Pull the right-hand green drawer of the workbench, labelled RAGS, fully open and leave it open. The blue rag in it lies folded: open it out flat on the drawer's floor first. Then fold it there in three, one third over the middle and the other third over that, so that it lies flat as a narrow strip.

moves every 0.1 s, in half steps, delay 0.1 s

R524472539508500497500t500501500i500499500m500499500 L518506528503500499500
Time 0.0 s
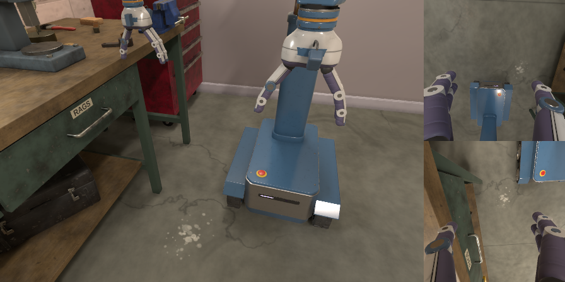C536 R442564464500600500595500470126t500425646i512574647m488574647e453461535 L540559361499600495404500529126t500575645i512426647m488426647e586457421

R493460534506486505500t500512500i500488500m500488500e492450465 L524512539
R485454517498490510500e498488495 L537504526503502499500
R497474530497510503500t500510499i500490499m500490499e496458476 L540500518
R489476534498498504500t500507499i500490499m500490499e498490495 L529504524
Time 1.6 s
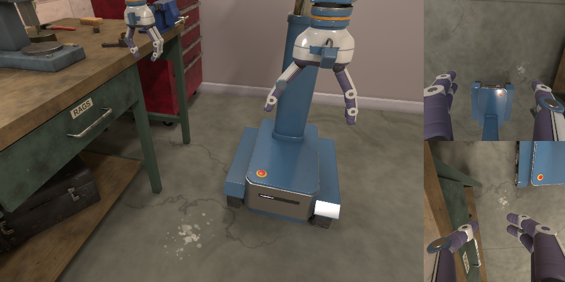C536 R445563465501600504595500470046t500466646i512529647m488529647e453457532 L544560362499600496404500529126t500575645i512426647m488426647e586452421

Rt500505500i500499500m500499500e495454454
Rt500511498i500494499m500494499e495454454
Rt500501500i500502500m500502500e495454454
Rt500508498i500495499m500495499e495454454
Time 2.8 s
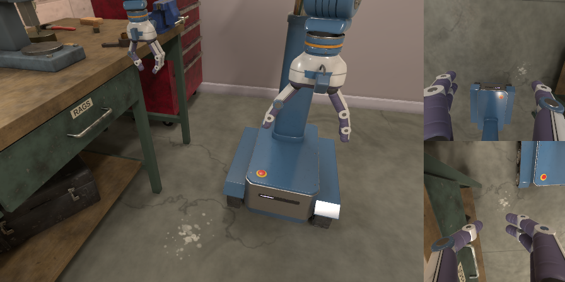C536 R445575465501600505595500470039t500471645i512528647m488528647e452461527 L544571363499600496404500529126t500575645i512426647m488426647e586462421

hold
hold
hold
hold
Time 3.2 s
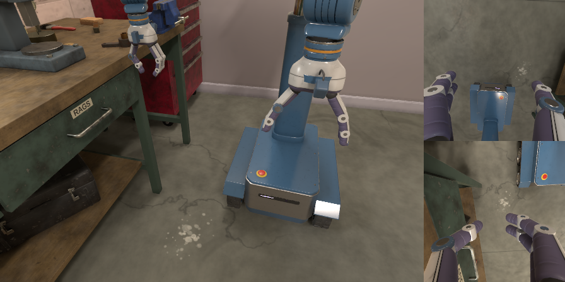C536 R445576465501600505595500470039t500471645i512528647m488528647e452463527 L544572362499600496404500529126t500575645i512426647m488426647e586464421

R498480508499500506500 L519498511
R492474490500498513500 L535496510499502502500
R488470464503498521500 L552496511
R487472446507498528500 L559496510
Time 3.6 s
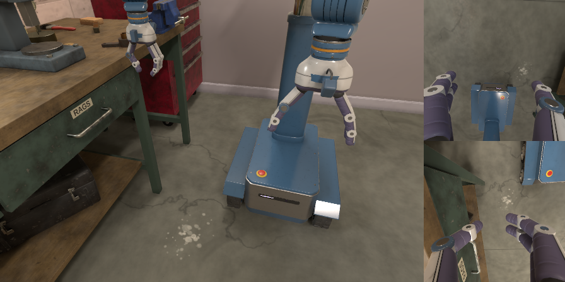C536 R443574462495600505595506470039t500471645i512528647m488528647e452459522 L549572363498600495404500530126t500575645i512426647m488426647e587461420

R485476432510498531500 L564494505
R485482427510498531500 L566496504
R482486424509498533500 L570494506
R484488424508498535500 L572494507
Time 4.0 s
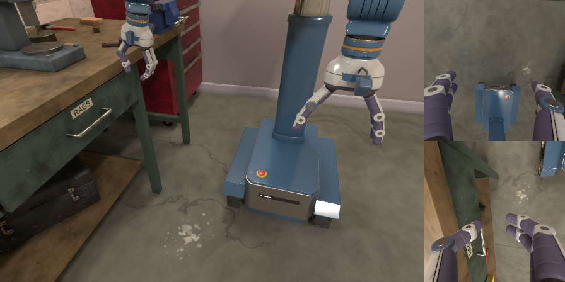C536 R438570444471595512591532473039t500471645i512528647m488528647e465443479 L564572362498600495405499530126t500575645i512426647m488426647e593452418

R488490426506498534500 L573494505
R490492427506498534500 L571496504
R491496428506498536500 L566496504
R492496430504498535500 L560496503
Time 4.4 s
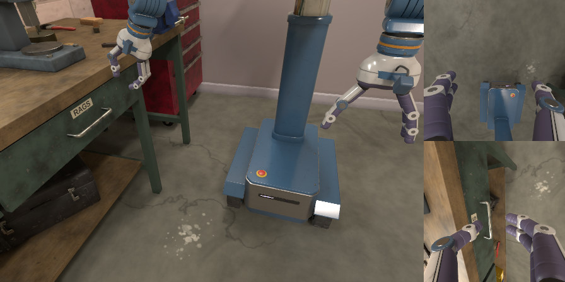C536 R435569429451586516582551475039t500471645i512528647m488528647e477445462 L577571362498600495405499530126t500575645i512426647m488426647e599448415

R497496444502498529500 L551496504
R498496457503498523500 L541496506
R498496479500500513500 L523496506
hold
